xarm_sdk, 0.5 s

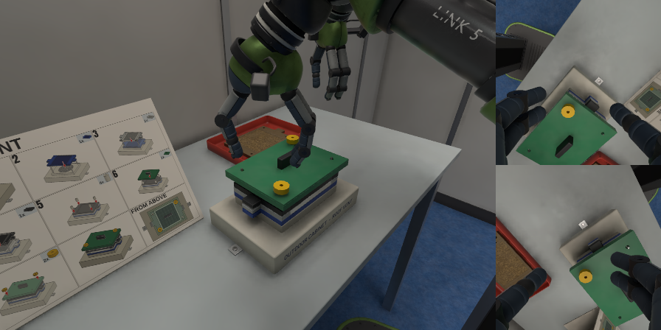R 366 -166 266, 0 0 -100, -64 77 0, 69, tips 0 -43 145, 12 43 147, -12 43 147. L 369 159 267, 0 0 -100, 97 25 0, 69, tips 0 43 145, 12 -43 147, -12 -43 146. Base. Camera 223 491 467, 40 -75 -53, -89 -45 -4
right.set_servo_cartesian([365.9, -166.1, 266.3, 179.9, 0.2, -140.3])
right.set_gripper_position(466)
right.move_thumb(0.0, -43.5, 145.5)
right.move_index(11.5, 42.9, 146.8)
right.move_middle(-11.5, 42.5, 146.5)
left.set_servo_cartesian([369.3, 159.2, 266.5, -180.0, -0.2, 104.6])
left.set_gripper_position(463)
left.move_thumb(0.0, 43.2, 144.9)
left.move_index(11.5, -42.7, 146.6)
left.move_middle(-11.5, -42.6, 146.3)
base.move(0.0, 0.0, 0.0)

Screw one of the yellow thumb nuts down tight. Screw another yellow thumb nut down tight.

finish()
